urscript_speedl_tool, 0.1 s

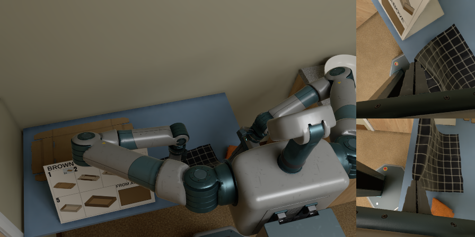R 284 1383 742, -42 88 -22, -26 11 96, 1. L 29 1380 678, -5 99 -14, 13 15 98, 1. Base. Camera 1550, 3 82 57, 100 -4 0

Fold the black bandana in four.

speedl(in_tool([-0.013, -0.056, 0.025, 0.03, -0.01, 0.04]), a=5) # right
rq_move(253) # right
speedl(in_tool([-0.025, -0.050, 0.028, 0.03, -0.02, 0.00]), a=5) # left
rq_move(255) # left
set_base([0.000, 0.000, 0.00])
